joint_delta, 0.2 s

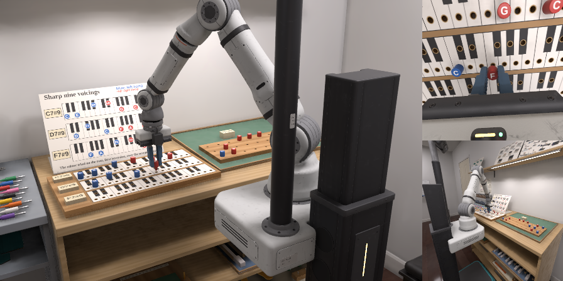R joints -31 30 112 0 38 29, 479 251 60, -1 0 -100, 3 -100 0, 17. Torso joints 495. Base. Camera -757 701 586, 83 -45 -33, -48 -88 -2

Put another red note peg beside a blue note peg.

R500505501500494500483 B500500500
